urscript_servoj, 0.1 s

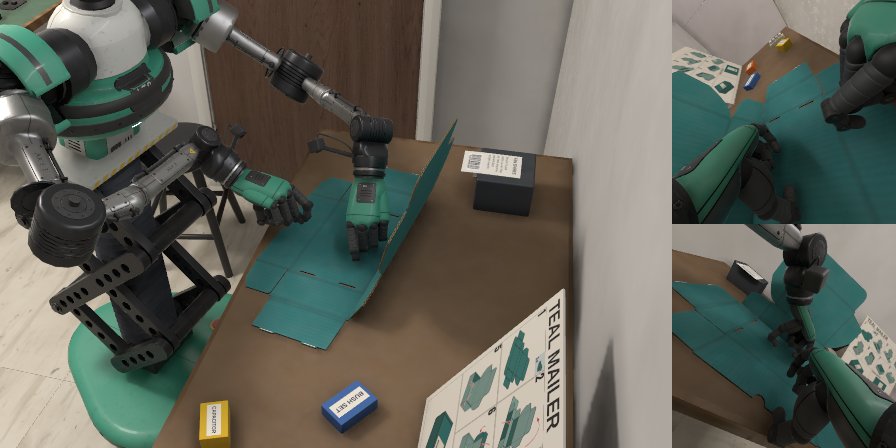R joints 79 35 -102 128 9 -84 95, 432 -2 23, 29 4 -96, 95 14 29, 29, tips 16 16 107, 16 77 108, 6 43 75, -10 40 66, -21 39 60. L joints 58 22 -50 78 68 -68 -33, 569 22 1, 1 0 -100, -36 93 0, 32, tips 15 -14 108, 16 -79 109, 6 -43 74, -10 -41 66, -21 -39 60. Torso joints 227. Base. Camera 1011 -870 861, -38 68 -63, 88 47 -2
servoj([1.3819, 0.6076, -1.7771, 2.2345, 0.1606, -1.4691, 1.6548]) # right
rq_move(179) # right
set_thumb([0.016, 0.016, 0.107]) # right
set_index([0.016, 0.077, 0.108]) # right
set_middle([0.006, 0.043, 0.075]) # right
set_ring([-0.010, 0.040, 0.066]) # right
set_little([-0.021, 0.039, 0.060]) # right
servoj([1.0095, 0.3878, -0.8697, 1.3595, 1.1855, -1.1827, -0.5740]) # left
rq_move(170) # left
set_thumb([0.015, -0.014, 0.108]) # left
set_index([0.016, -0.079, 0.109]) # left
set_middle([0.006, -0.043, 0.074]) # left
set_ring([-0.010, -0.041, 0.066]) # left
set_little([-0.021, -0.039, 0.060]) # left
set_torso([0.227])
set_base([0.000, 0.000, 0.0000])

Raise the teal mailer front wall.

servoj([1.3885, 0.6043, -1.7260, 2.1918, 0.3357, -1.4346, 1.5871]) # right
rq_move(180) # right
set_index([0.016, 0.077, 0.107]) # right
set_ring([-0.010, 0.040, 0.067]) # right
servoj([0.9972, 0.3832, -0.8766, 1.3411, 1.1845, -1.1734, -0.5851]) # left
rq_move(159) # left
set_thumb([0.018, -0.012, 0.111]) # left
set_index([0.015, -0.083, 0.111]) # left
set_middle([0.006, -0.043, 0.075]) # left
set_little([-0.021, -0.039, 0.059]) # left
set_base([0.000, 0.000, 0.0004])
